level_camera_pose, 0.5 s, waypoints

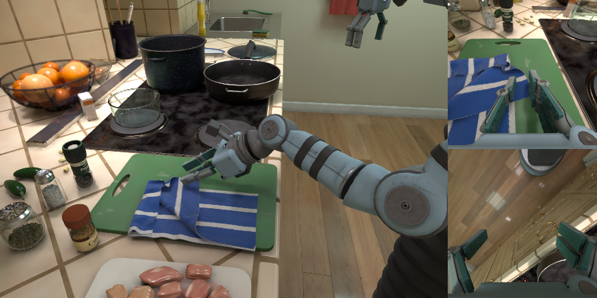R 428 250 955, 0 100 0, -82 0 -58, 120. L -83 421 541, -77 58 25, 26 -6 96, 24. Camera 1376, -1 55 84, 100 2 0
R607563489500600500418500442120 L479605385423558525526494596024

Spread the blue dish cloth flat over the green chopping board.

R607562489 L472606395423559524526494596024
